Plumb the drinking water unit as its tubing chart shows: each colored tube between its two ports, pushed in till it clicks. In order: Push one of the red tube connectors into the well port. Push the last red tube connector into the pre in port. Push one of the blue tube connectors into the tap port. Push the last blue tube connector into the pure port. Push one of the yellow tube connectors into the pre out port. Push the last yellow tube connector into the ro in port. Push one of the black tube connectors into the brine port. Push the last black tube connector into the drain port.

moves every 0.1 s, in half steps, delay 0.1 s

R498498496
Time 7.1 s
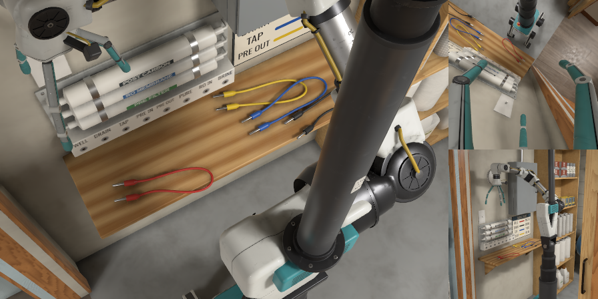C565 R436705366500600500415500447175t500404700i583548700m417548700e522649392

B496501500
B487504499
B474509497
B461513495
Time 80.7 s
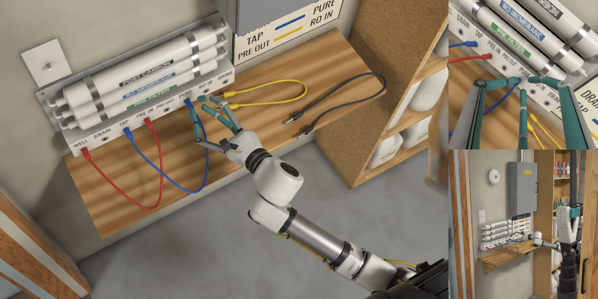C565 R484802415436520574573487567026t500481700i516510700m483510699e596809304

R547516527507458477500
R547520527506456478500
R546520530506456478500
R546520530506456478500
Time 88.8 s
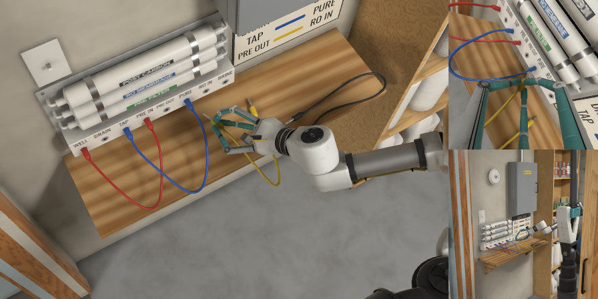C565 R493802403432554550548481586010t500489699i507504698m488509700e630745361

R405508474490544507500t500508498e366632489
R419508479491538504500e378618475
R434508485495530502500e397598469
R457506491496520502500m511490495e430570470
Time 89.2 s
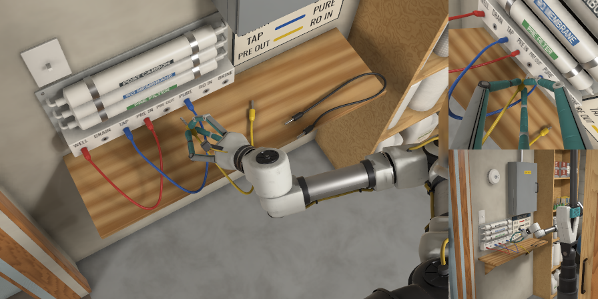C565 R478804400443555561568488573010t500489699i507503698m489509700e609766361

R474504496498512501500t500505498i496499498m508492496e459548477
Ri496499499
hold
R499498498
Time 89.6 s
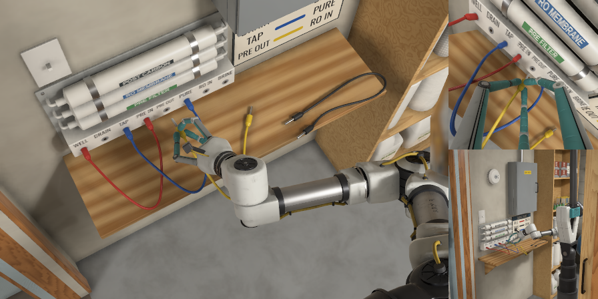C565 R472805400449556565574490567010t500489699i507504698m489509700e599775357

hold
hold
hold
hold
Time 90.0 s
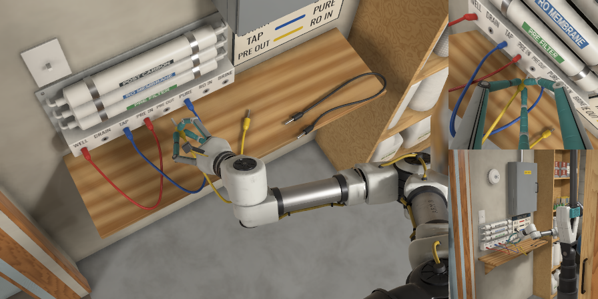C565 R472805400449556565574490566010t500489699i507504698m489509700e599776357

R499498498
hold
hold
R499498498
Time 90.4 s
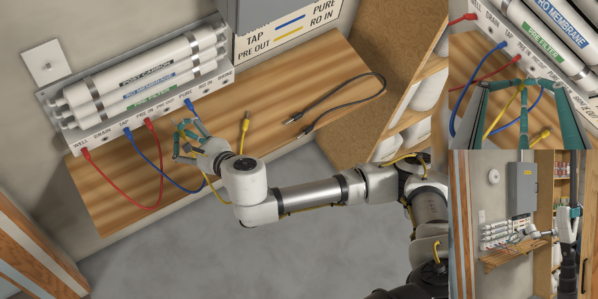C565 R472805400449556565574490566010t500489699i507504698m489509700e599776357

hold
R497498499
R496496502500502500500m507491497
R493496505
R491496509e489506496
R491496510499502498500e489508494
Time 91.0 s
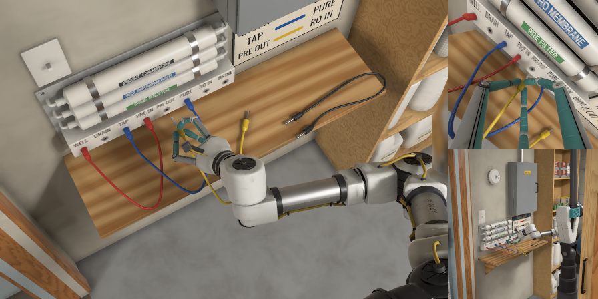C565 R472805400449556566574490566010t500488699i507503698m488509700e598776357

R491496509499502498500
R491494509
R489494509500502500500
R490494511500504500500e488508497
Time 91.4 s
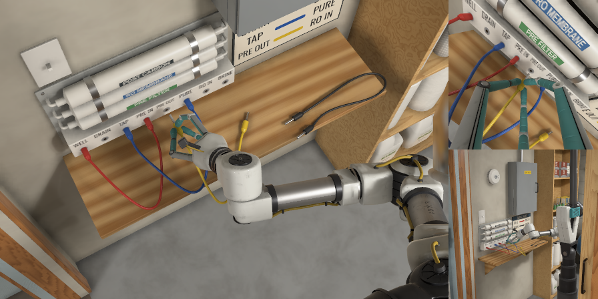C565 R471805402450557566575490565010t500488699i507503698m488508700e596777356

R490496511t500506498m509493496e487510495
R491500509e490514491
R493502510e493516488
R495504509e495518485
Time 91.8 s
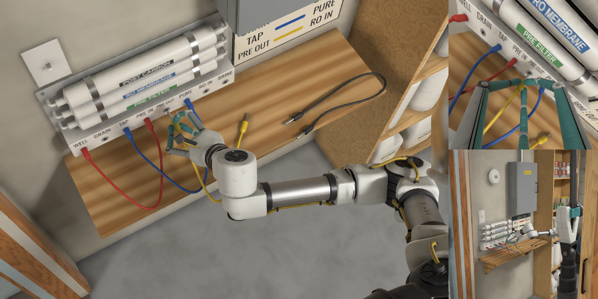C565 R469805405451557566576490564010t500488699i507503698m488509700e593778355

R495506509e495518485
R495502509e495512489
R494500507
R493496510
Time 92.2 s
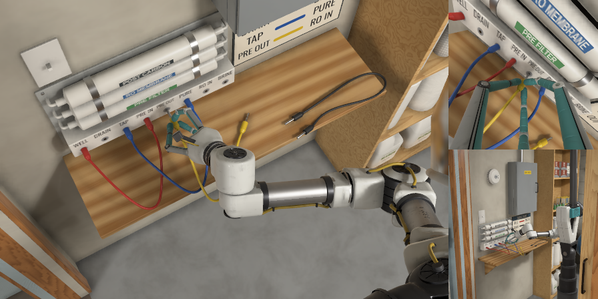C565 R468806406451557566576490564010t500488699i507503698m488509700e592781353

R493498510
R491496510
R493496510
R494496507
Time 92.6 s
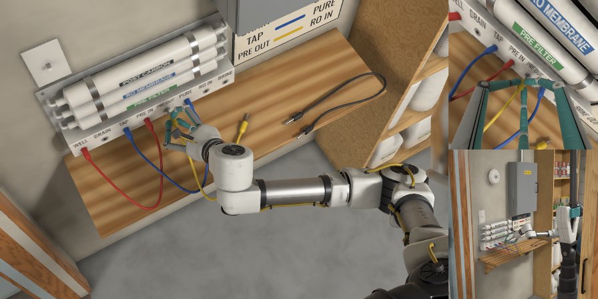C565 R468806408451557567576490564010t500488699i507503698m488509700e591781353

Rt500508498i495498498m510492496
Ri495497498m512491495
R499498498t500509497m513491495
Rm513492495
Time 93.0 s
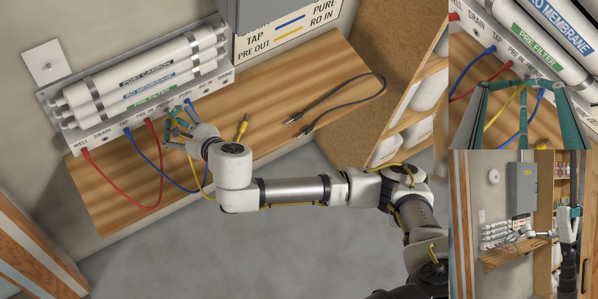C565 R467806409451557566576490564009t500489699i506503697m487508700e591781353

hold
hold
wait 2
R498498496503500501500t500504499i497499499m507495498
R499500494508502503500t500501500i499500500m501500500
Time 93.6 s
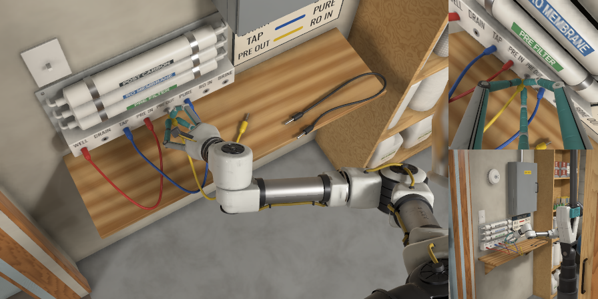C565 R467806409451557567576490564009t500489699i506503698m488509700e591781353

R502504490517504508500t500499500i501500500m499500500e511532467
R506508484525504513500t500498500i502501500m499501500e515556439
R511514475532506519500t500498500i503501500m499501500e521572414
R516516467538508521500t500497500i503502500m498501500e523578398
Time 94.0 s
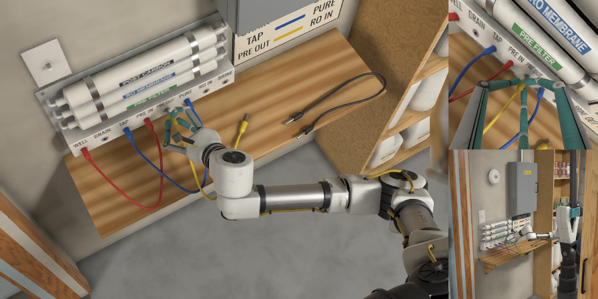C565 R467806408450550571578489562012t500487699i507503698m487510700e592785349

R516516467538508521500t500497500i503502500m497501500e519572395
R511516471535506520500m499500500e513564400
R506510480528504514500t500498500i503502501e506546421
R501508488519502509500t500503500i501501502m503496499e500532441
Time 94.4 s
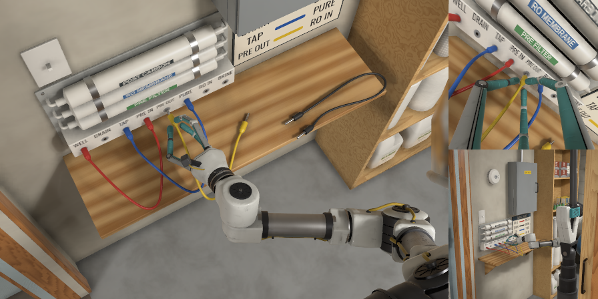C565 R470807405449530581581486556019t500484699i511505698m484511700e594797333

Rt500505500i499500501m505495499e496520460
R497500499i497499501e493516470
R498498501t500505500i496498500m504497500e494514476
Rt500502500i498499500m502499500e492512477
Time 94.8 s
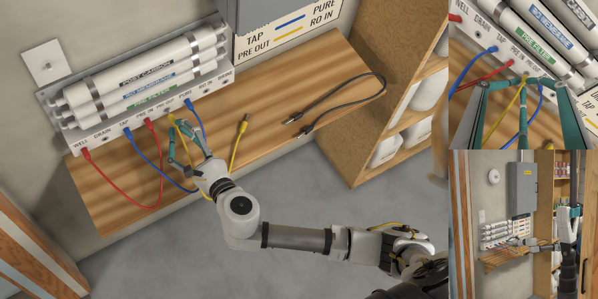C565 R470808404449521583582485555012t500488699i511506699m489506699e594802325

R498498501t500508497i491495496m509495496
R496498502t500501500i498499500m502499500e490510478
R495496504t500505498i493496498m506497498e488510479
R496496506t500506498i492495497m507496497e486512478
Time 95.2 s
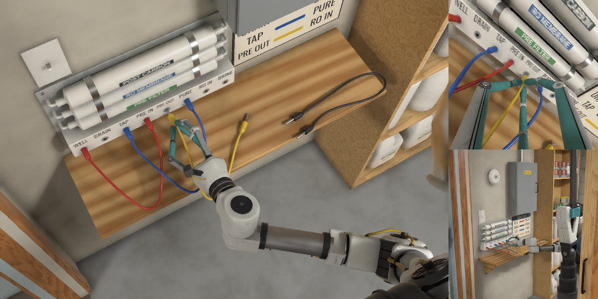C565 R470808404449521583582485555006t500491699i508505699m492505698e593804322

R494494511e486510482
R491496515e482508484
R488496518e479506487
R488496516e480506489
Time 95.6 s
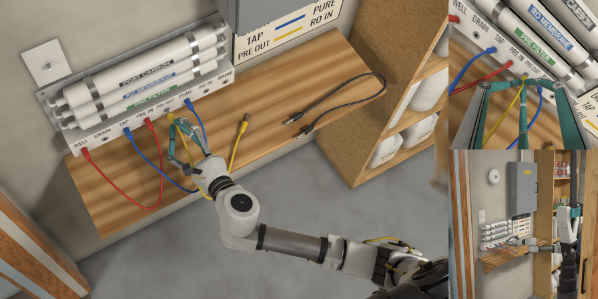C565 R469807405449521583582485554005t500491699i507504699m492505698e590805318

R488498518
R488498523
R487498525m508496498
R486498528t500507498i492495498m510495498
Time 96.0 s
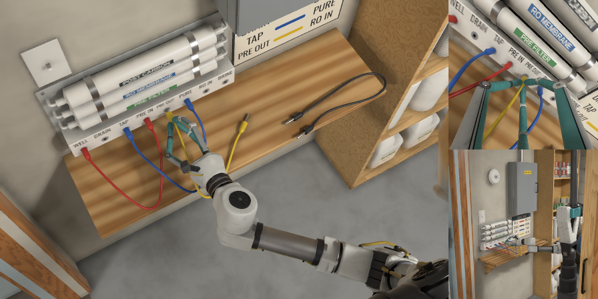C565 R468807407449521583582485555005t500491698i507504698m491504698e588806316

R486498524t500508498i491494497m511494497
R489498520t500509497i489493496m512494496
Rt500510496i488492495m514493495
Rt500512496i487492495m515492494
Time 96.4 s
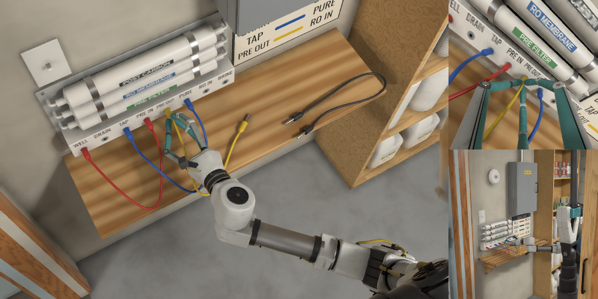C565 R467807409449521583582485555005t500491698i507504698m491504698e586806317

Rt500513496i485491494m516491494
Ri484490493m518491493
Rt500515495i483490493m519490493
Rt500516494i481489492m520489492
R494498511t500513495i484490493m518491493
R498498501t500504498i494496497m508496497
R500496496t500494501i506503501m496503501
R503494492t500490502i510505502m492505502
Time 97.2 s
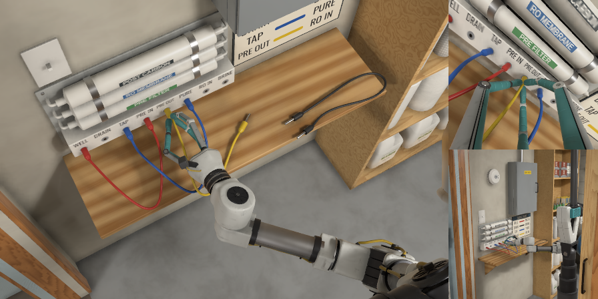C565 R467807409449521583582485555005t500491698i507504698m491504698e586806317

R506486489t500489502i511506503m491506502
R510476483500502500500t500494501m494504501e512498501
R516466482498504501500t500499500i502501500
R522462486497510497500
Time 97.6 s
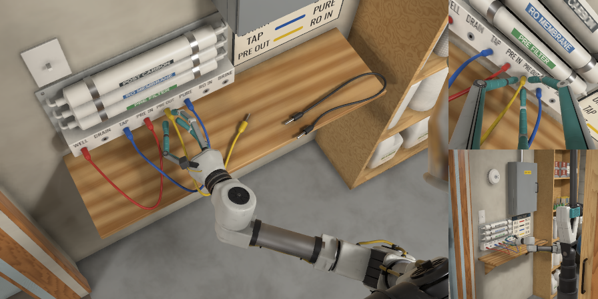C565 R468806408449521583583485554027t500480700i517510700m483509700e587806316

R534464492493518494500i499500500
R545472498490528491500
R555484502484534489500m501500500e462506484
R562494506482540488500e453506483
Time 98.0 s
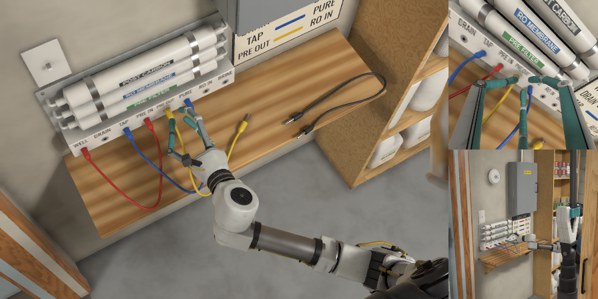C565 R473800407456525587586485548027t500481700i517510700m482510700e586807315

R565498508481542487500e448504486
R567502512481544487500e440504487
R567502512481544487500e437500491
R567502512481546487500e435498496
